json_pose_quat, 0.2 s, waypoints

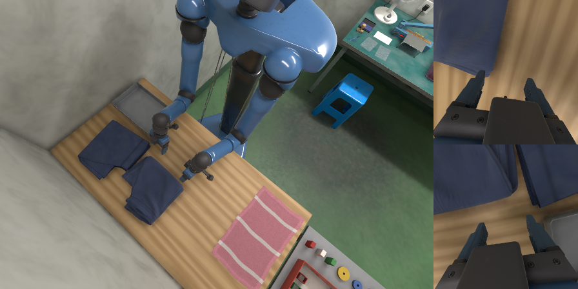R 513 -87 107, 28 -2 -96, -8 -100 0, 74. L 522 129 97, 25 -22 -94, -97 0 -25, 75. Base. Camera 672 341 1178, -32 -18 -93, -64 77 8
{"right": {"position": [0.513, -0.087, 0.107], "rotation": [0.005, 0.989, -0.039, 0.142], "gripper": 0.074}, "left": {"position": [0.522, 0.129, 0.097], "rotation": [0.013, -0.688, 0.706, -0.167], "gripper": 0.075}, "base": [0.000, 0.000, 0.000]}

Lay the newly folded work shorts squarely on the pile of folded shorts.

{"right": {"position": [0.519, -0.086, 0.102], "rotation": [0.015, 0.982, -0.108, 0.154], "gripper": 0.075}, "left": {"position": [0.527, 0.128, 0.095], "rotation": [0.003, -0.686, 0.707, -0.171]}, "base": [0.000, 0.000, -0.001]}
